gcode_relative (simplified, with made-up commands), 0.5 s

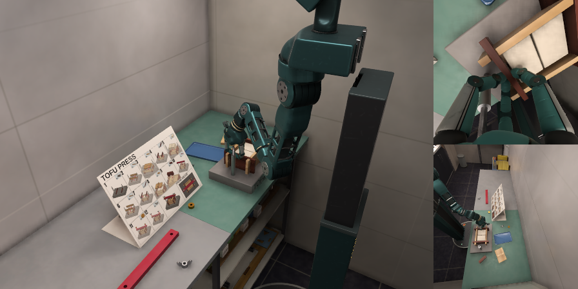R 372 -234 121, -6 -19 -98, -91 -39 13, 7, tips 0 -7 151, 17 10 157, -7 4 152. Base. Camera -171 987 1001, 40 -75 -53, -89 -47 -1

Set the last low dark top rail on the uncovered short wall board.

G91 G1 X-0.2 Y0.1 Z-0.5 A0.0 B0.0 C0.0 S38.8
M100 (thumb) 0.0 -24.1 3.9
M100 (index) 27.9 16.1 6.3
M100 (middle) -23.2 13.5 4.9
